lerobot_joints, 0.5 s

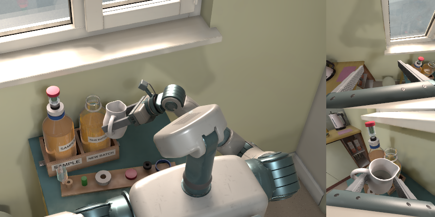R joints 39 19 -37 115 -130 76 15, 625 38 234, 40 68 -61, 73 -64 -23, 83. L joints 28 100 19 126 87 -85 -137, 479 518 625, 79 16 -59, 15 -99 -5, 128. Torso joints 706. Base. Camera -583 375 1598, 64 -28 -72, -36 -93 5
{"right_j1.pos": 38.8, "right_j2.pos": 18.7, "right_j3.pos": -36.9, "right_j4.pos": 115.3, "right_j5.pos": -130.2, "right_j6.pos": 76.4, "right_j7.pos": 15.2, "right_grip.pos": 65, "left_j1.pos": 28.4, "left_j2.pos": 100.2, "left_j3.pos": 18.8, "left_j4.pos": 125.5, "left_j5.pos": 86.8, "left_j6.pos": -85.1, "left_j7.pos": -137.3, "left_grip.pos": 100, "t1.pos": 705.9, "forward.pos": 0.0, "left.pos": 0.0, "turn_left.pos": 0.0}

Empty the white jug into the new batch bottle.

{"right_j1.pos": 43.3, "right_j2.pos": 3.8, "right_j3.pos": -41.5, "right_j4.pos": 110.3, "right_j5.pos": -142.3, "right_j6.pos": 82.4, "right_j7.pos": 31.4, "right_grip.pos": 55, "left_j1.pos": 28.3, "left_j2.pos": 100.4, "left_j3.pos": 18.9, "left_j4.pos": 125.6, "left_j5.pos": 86.9, "left_j6.pos": -84.9, "left_j7.pos": -137.2, "left_grip.pos": 100, "t1.pos": 706.1, "forward.pos": 0.1, "left.pos": -0.1, "turn_left.pos": 0.0}
